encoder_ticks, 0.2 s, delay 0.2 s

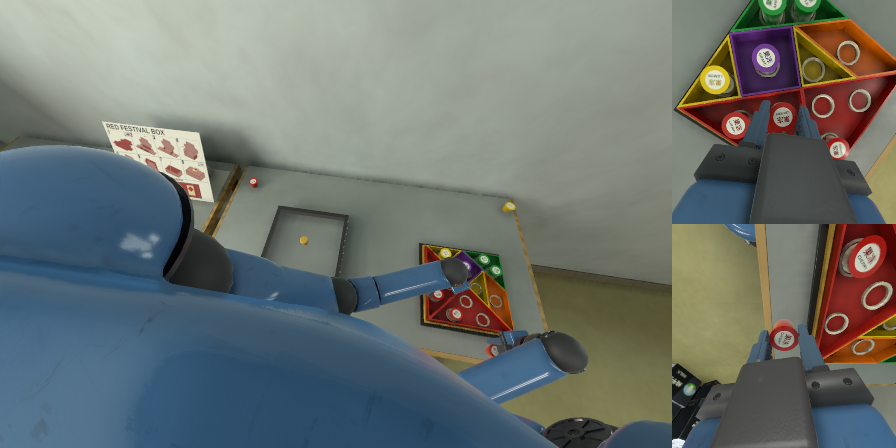R joints 43 -11 119 0 -108 -159, 287 -410 81, 0 -1 -100, 90 43 0, 39. L joints -52 24 67 -2 -62 3, 461 -265 69, 33 -38 -86, -76 -65 0, 40. Torso joints 722. Base. Camera 91 27 850, 45 20 -87, 41 -91 0
2538,1926,3397,2045,824,244,39,1454,2324,2815,2029,1347,2087,40,722,0,0,2048

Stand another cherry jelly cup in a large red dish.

2538,1926,3397,2045,824,244,37,1454,2328,2777,2028,1382,2089,37,722,0,0,2048
